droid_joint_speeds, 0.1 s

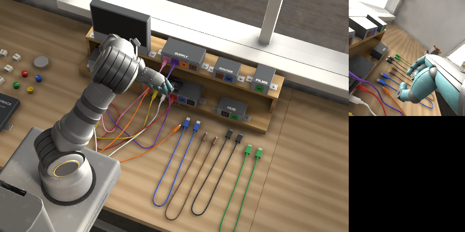R joints 41 36 53 117 -80 82 156, 443 -109 948, 15 -22 -96, -13 -97 20, 11, tips 14 22 90, 14 57 92, 5 36 62. Torso joints 581. Base. Camera -397 -458 2160, 53 19 -83, 39 -92 4

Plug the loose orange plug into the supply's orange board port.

[-0.04, 0.19, -0.07, 0.00, 0.00, -0.11, 0.20, 0.86, 0.000, 0.000, 0.000, 0.000, 0.000, 0.000, 0.000, 0.000, 0.000, 0.000, 0.000, 0.000, 0.00]
